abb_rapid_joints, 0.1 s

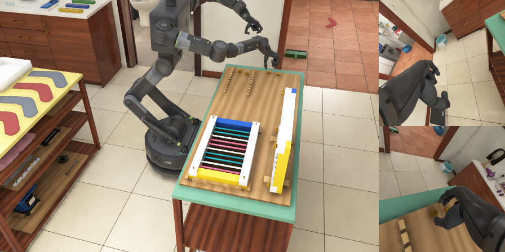R joints 76 -1 -81 50 64 -50 14, 615 105 64, 0 0 -100, 77 64 0, 40, tips 15 19 125, 24 74 126, 6 74 125, -10 40 67, -22 40 59. L joints 77 78 -80 116 51 -70 67, 461 394 139, 0 0 -100, -93 -37 0, 30, tips 16 -16 107, 16 -78 108, 7 -44 74, -10 -41 66, -22 -39 59. Torso joints 293. Base. Camera 681 -1923 1171, -23 75 -63, 96 27 -3
T_ROB_R: MoveAbsJ [76.2,-1.1,-81.2,50.2,63.9,-50.2,13.9], vmax, fine, tool0;
T_ROB_R: g_MoveTo 40.2;
T_ROB_R: Set_thumb [14.8,19.0,124.6];
T_ROB_R: Set_index [23.7,74.0,125.5];
T_ROB_R: Set_middle [6.3,74.3,125.3];
T_ROB_R: Set_ring [-9.9,40.0,66.6];
T_ROB_R: Set_little [-21.7,39.5,59.2];
T_ROB_L: MoveAbsJ [77.1,77.8,-79.9,116.4,51.1,-70.1,67.1], vmax, fine, tool0;
T_ROB_L: g_MoveTo 30.5;
T_ROB_L: Set_thumb [15.8,-15.6,107.1];
T_ROB_L: Set_index [16.0,-78.3,107.8];
T_ROB_L: Set_middle [6.5,-43.7,73.8];
T_ROB_L: Set_ring [-9.7,-40.6,65.6];
T_ROB_L: Set_little [-21.5,-39.2,59.2];
Set_torso [293.2];
Set_base [0.0,0.0,0.0];

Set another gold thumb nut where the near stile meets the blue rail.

T_ROB_R: MoveAbsJ [74.0,-1.5,-81.5,48.3,62.8,-47.7,12.9], vmax, fine, tool0;
T_ROB_R: g_MoveTo 40.3;
T_ROB_R: Set_thumb [14.7,18.3,124.5];
T_ROB_R: Set_index [23.7,73.2,125.5];
T_ROB_R: Set_middle [6.3,74.2,125.3];
T_ROB_R: Set_ring [-10.7,40.0,66.1];
T_ROB_R: Set_little [-21.5,39.5,59.2];
T_ROB_L: MoveAbsJ [77.0,77.9,-80.0,116.4,51.1,-69.9,67.1], vmax, fine, tool0;
T_ROB_L: g_MoveTo 30.0;
T_ROB_L: Set_thumb [15.8,-15.2,107.6];
T_ROB_L: Set_index [16.0,-78.4,107.9];
T_ROB_L: Set_middle [6.5,-43.8,73.8];
T_ROB_L: Set_ring [-9.8,-40.4,65.8];
T_ROB_L: Set_little [-21.0,-38.9,59.3];
